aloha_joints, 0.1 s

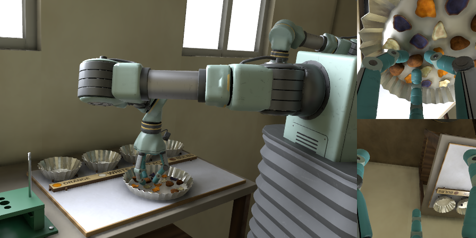R joints 103 23 -84 104 -117 121 132, 448 -64 258, 0 0 -100, 0 100 0, 142, tips 0 -82 147, 71 41 147, -71 41 147. L joints 83 72 -103 117 -126 88 -90, 386 380 32, 0 0 -100, -35 -94 0, 28, tips 0 22 147, 19 -11 147, -20 -11 146. Torso joints 347. Base. Camera -560 646 468, 91 -33 -24, -32 -94 9
[1.454, 1.263, -1.793, 2.046, -2.206, 1.528, -1.564, 0.20, 0.000, 0.022, 0.147, 0.019, -0.011, 0.147, -0.020, -0.011, 0.146, 1.794, 0.398, -1.468, 1.815, -2.044, 2.103, 2.297, 1.00, 0.000, -0.082, 0.147, 0.071, 0.041, 0.147, -0.071, 0.041, 0.147, 0.347, 0.000, 0.000, 0.000]

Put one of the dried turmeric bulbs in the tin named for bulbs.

[1.444, 1.261, -1.794, 2.042, -2.210, 1.515, -1.559, 0.20, 0.000, 0.022, 0.147, 0.019, -0.011, 0.147, -0.020, -0.011, 0.146, 1.794, 0.398, -1.468, 1.814, -2.044, 2.103, 2.297, 1.00, 0.000, -0.082, 0.147, 0.071, 0.041, 0.147, -0.071, 0.041, 0.147, 0.347, 0.000, 0.000, -0.001]
